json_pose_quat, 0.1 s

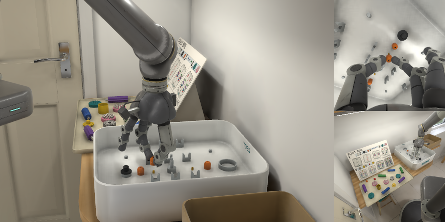R 561 204 88, -5 2 -100, -96 26 5, 12, tips 0 -20 175, 30 94 177, 0 15 177, -30 98 175. Base. Camera 1130 -534 539, -55 77 -34, 81 58 0
{"arm": {"position": [0.561, 0.204, 0.088], "rotation": [0.015, 0.609, -0.793, -0.021], "gripper": 0.012, "thumb": [0.000, -0.020, 0.175], "index": [0.030, 0.094, 0.177], "middle": [0.000, 0.015, 0.177], "ring": [-0.030, 0.098, 0.175]}, "base": [0.000, 0.000, 0.000]}

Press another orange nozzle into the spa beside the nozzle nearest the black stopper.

{"arm": {"position": [0.560, 0.205, 0.076], "rotation": [0.014, 0.610, -0.792, -0.020], "gripper": 0.000, "thumb": [0.000, -0.011, 0.172], "middle": [0.000, 0.002, 0.172], "ring": [-0.030, 0.098, 0.176]}}
